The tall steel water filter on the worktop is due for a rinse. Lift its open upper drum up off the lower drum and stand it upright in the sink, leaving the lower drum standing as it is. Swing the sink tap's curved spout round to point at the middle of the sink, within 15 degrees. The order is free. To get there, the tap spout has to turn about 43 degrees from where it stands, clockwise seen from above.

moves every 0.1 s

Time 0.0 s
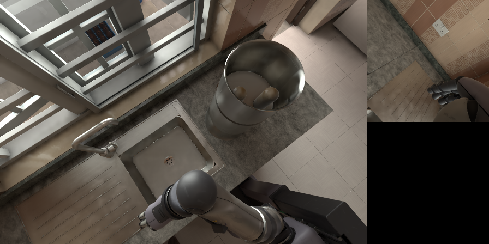C576 R486629224500600500420500440081t513490603i518589604m503590605r489590602e548637215

R501499499
R496502502499502501500
R489507506498504503500
R480514513496508507500
R471519519494512510500
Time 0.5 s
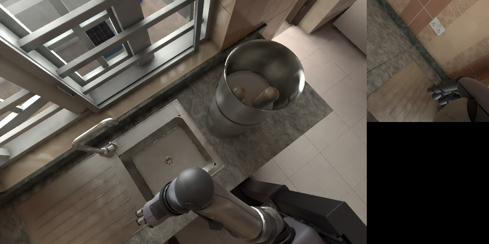C576 R483630225498600498418497443081t513490603i518589604m503590605r489590602e548637214

R466522524493516513500
R464523527493518515500e500498486
R464523529493519516500e495500482
R466521529494519516500e489503480
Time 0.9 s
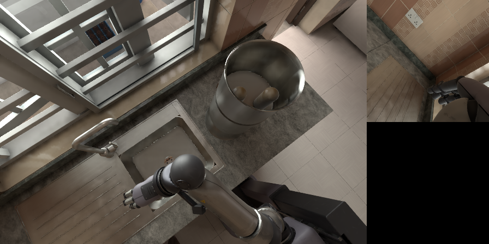C576 R472637233483598491411481458081t513490603i518589604m503590605r489590602e549636210

R469519529495519517500e489504481
R471517528496519517500
R474515528497519518500
R475514528497519518500
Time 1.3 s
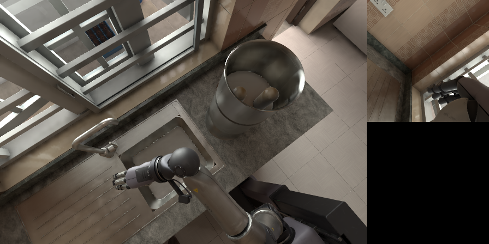C576 R462642240467594491410465475081t513490603i518589604m503590605r489590602e547637205

R476513527498519518500
R477513526499519517500
R479512526500519517500
R480511526500520517500
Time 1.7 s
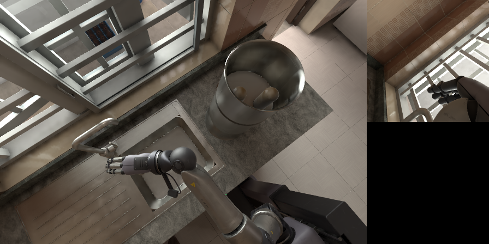C576 R453647250446584498416446496081t513490603i518589604m503590605r489590602e546638202

R481510526501520518500
R482510526502519517500
R483509526503519517500
R483509526504519517500
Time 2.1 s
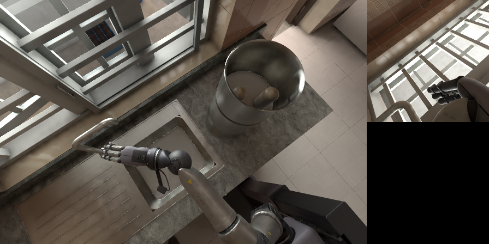C576 R446649258432573511428432511081t513490603i518589604m503590605r489590602e544639200

R483509527504520516500
R483509528505520516500
R483509528506519515500
R482509529507519515500
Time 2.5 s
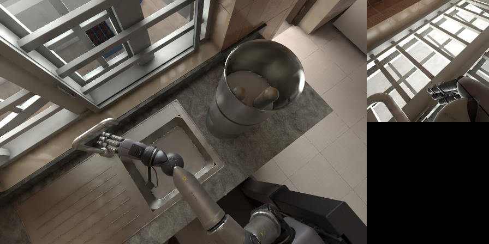C576 R441652266426562526442421520081t513490603i518589604m503590605r489590602e537643198

R481509527507516513500
R480510524506513511500
R484508518504508508500
hold
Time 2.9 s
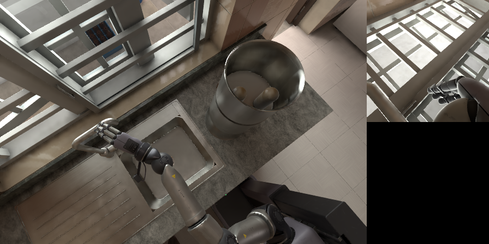C576 R434655276424549543457413523081t513490603i518589604m503590605r489590602e525655196

hold
hold
hold
hold
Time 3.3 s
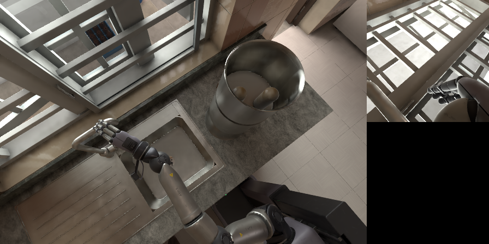C576 R432655277423547544459412523081t513490603i518589604m503590605r489590602e524657197

hold
hold
R501498499
R502498499500501500500
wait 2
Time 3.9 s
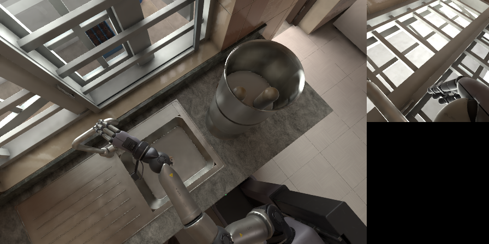C576 R433655277424547545460412524081t513490603i518589604m503590605r489590602e524657197

R501498499500500500500
hold
hold
R500500500t500501500i500499500m500499500r500499500
R495503502t500509501i500491501m500491500r500491500
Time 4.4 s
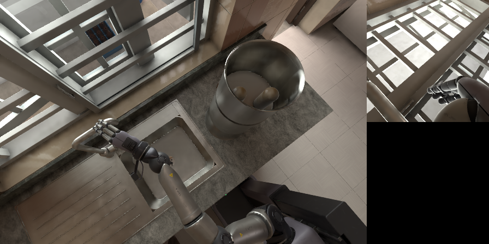C576 R432655277424547545459412524081t513490603i518588605m503589605r489589602e524657197

R488506506t500511501i500487501m500488500r500488500
R480510509t500515501i500486501m500488500r500488500
R476512512t500513500i500488500m500488500r500488500
R474513512t500512500i500489500m500488500r500488500
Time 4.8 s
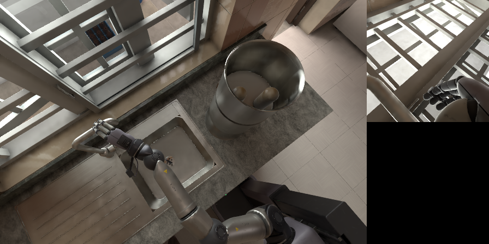C576 R426658280424547545459412524054t513506605i518572606m503574605r490574602e521660201

R474512512t500512500i500489500m500488500r500488500
R477511511t500512500i500488500m500488500r500488500
R480509509t500511500i500488500m500488500r500488500
R488506505500501500500t500510500i500494500m500490500r500492500
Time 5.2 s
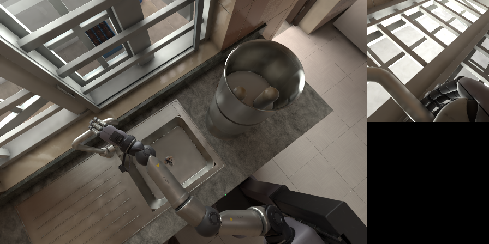C576 R419662283424547545459412524027t513519605i518558606m503559605r490559602e517666209

R496503500500503500500t500503500i500495500m500495500r500495500
R502500495500506500500t500504500m500497500r500497500
R505499491501508500500t500502499i500496499
R506499489500510500500t500502500i500499500
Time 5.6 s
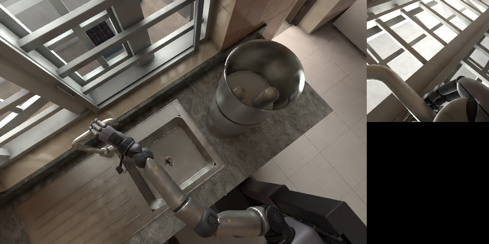C576 R419663282427547549461412526019t513524604i518555606m503555605r490555602e516669208

R507499488500511500500m500499500
R507498487500511500500
R507498486500512500500i500497499
R506499486500512500500
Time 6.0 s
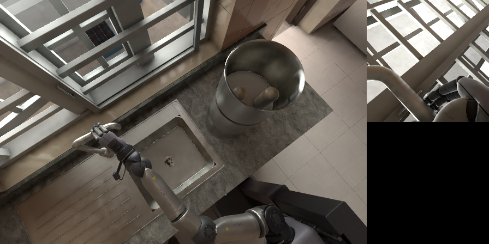C576 R421663279433547557464412531019t513524605i518556606m503554605r490555602e515672200

R506499485501512501500
R506499486501512501500i500497499
R505499485501511500500i500496499
R504499485500511500500
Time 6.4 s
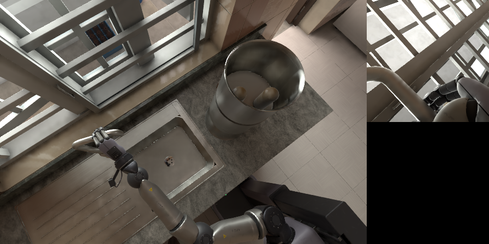C576 R422663276440547565468412534019t513524605i518556606m503554605r490555602e513677194

R504499485500511500500i500496499
R503499485500512500500i500496499
R502499485500512500500
R502499485500512500500i500496499
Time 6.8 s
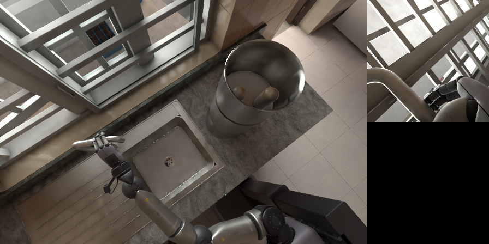C576 R423662272449547572473412538019t513524605i518555605m503554605r490555602e513680191

R502499485500511500500
R501499485500511500500i500495499
R501499485500511500500
R500499486500511500500
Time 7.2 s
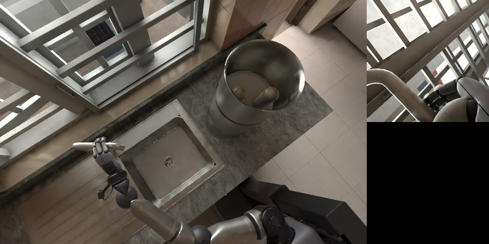C576 R424662268458547577478412542018t513524605i518554605m503554605r490555602e512683190

R500499487501511500500
R500499489501509500500
R500500490501507500500t500501499
R500499493500505500500
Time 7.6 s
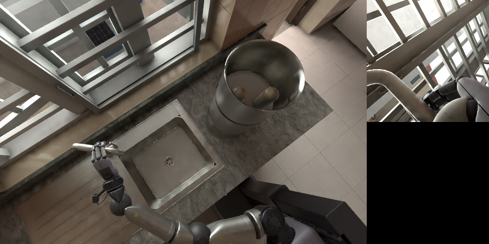C576 R424662265466547581482412543018t513524605i518554605m503554605r490555602e512684192

Rt500502499
hold
hold
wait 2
R502498497t499492500i501506499m500509500r500509500
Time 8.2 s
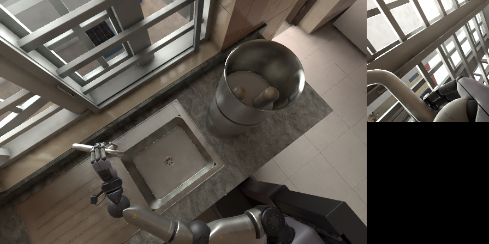C576 R424662264467547582483412544018t513524604i518554605m503554605r490555602e512684193

R502497495t499481500i501517499m500516500r500517500
R504495491t500474499i501526499m500520500r500517500
R507491487t500483500i500520500m500515500r500514500
R511484478t501493500i499509500
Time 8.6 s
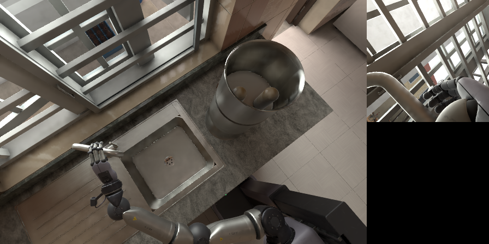C576 R424662263467547582482412544055t512505604i519573605m503571606r489571603e512683191

R517476470500501500500
R527465466498503499500t500501500i499498500
R538456468496506499500
R549451477494509498500
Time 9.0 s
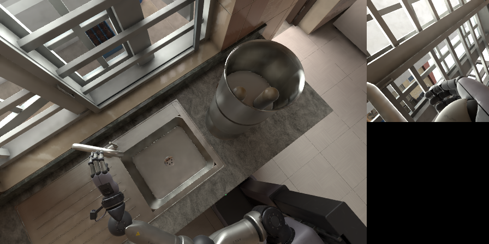C576 R431653253469548582483412545062t513502604i517577605m503576606r489576603e516678182

R557450487492511498500i500500501
R562452498490513497500
R565455506489514497500
R567458513489515498500
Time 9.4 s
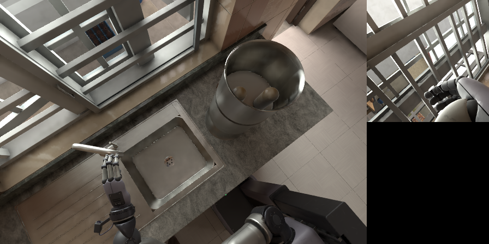C576 R449639251480556580487417555062t513502604i517577606m503576606r489576603e523667176

R568461518488515498500
R568463521488514499500e518469509
R568465524488514499500
R568468526488514499500
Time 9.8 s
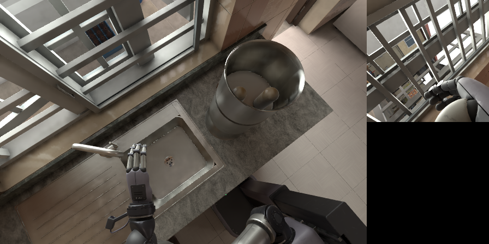C576 R469627258493566575494425566062t513502604i517577606m503576606r489576603e530657178

R568469527488513500500
R569471528488513500500
R570472529488512501500
R570474530488512501500
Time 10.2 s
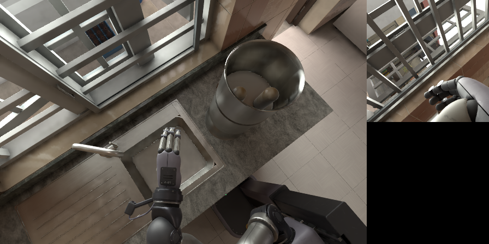C576 R487620265502574567503433574062t513502604i517577606m503576606r489576603e536648184

R570476530489511501500
R571477530489511501500
R571479530489510502500
R572482530489509502500
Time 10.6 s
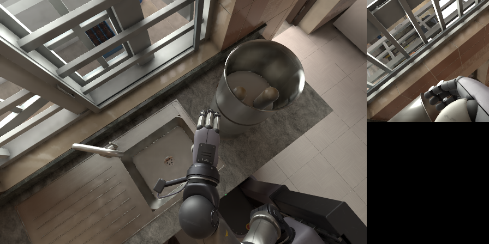C576 R508612275509582557512443581062t513502604i517577606m503576606r489576603e543640193

R572485530490508502500
R572490529491507502500
R569494527492506502500
R560498522493505502500
